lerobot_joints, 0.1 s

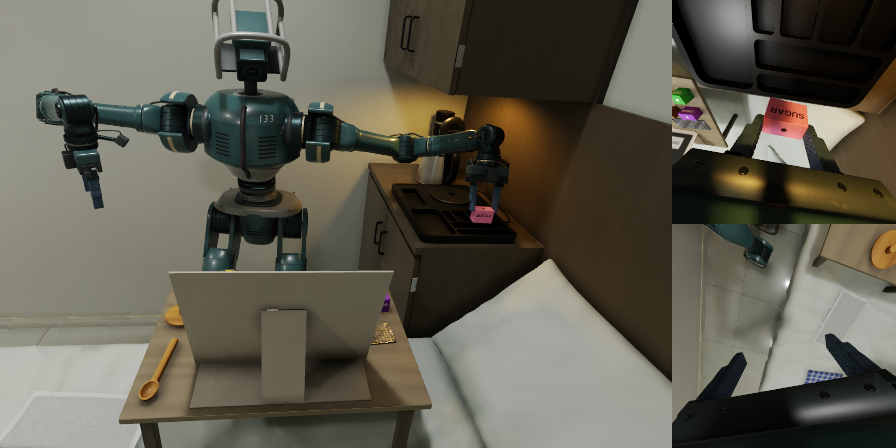R joints 114 75 -98 120 -77 100 -82, 361 -328 1057, 0 0 -100, 79 61 0, 110. L joints 118 122 -88 83 -93 96 142, 187 707 1022, 39 0 -92, -3 100 -1, 54. Torso joints 397. Base. Camera 1296 263 1494, -89 1 -45, -2 100 7
{"right_j1.pos": 114.0, "right_j2.pos": 75.4, "right_j3.pos": -98.2, "right_j4.pos": 120.0, "right_j5.pos": -77.1, "right_j6.pos": 99.9, "right_j7.pos": -82.3, "right_grip.pos": 100, "left_j1.pos": 117.7, "left_j2.pos": 122.4, "left_j3.pos": -88.0, "left_j4.pos": 82.8, "left_j5.pos": -93.1, "left_j6.pos": 95.7, "left_j7.pos": 141.9, "left_grip.pos": 50, "t1.pos": 396.5, "forward.pos": 0.0, "left.pos": 0.0, "turn_left.pos": 0.0}

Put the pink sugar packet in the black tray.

{"right_j1.pos": 114.0, "right_j2.pos": 75.4, "right_j3.pos": -98.2, "right_j4.pos": 120.0, "right_j5.pos": -77.2, "right_j6.pos": 99.9, "right_j7.pos": -82.3, "right_grip.pos": 100, "left_j1.pos": 116.6, "left_j2.pos": 121.6, "left_j3.pos": -87.5, "left_j4.pos": 77.2, "left_j5.pos": -95.0, "left_j6.pos": 93.7, "left_j7.pos": 141.4, "left_grip.pos": 49, "t1.pos": 396.4, "forward.pos": 0.0, "left.pos": 0.0, "turn_left.pos": 0.0}
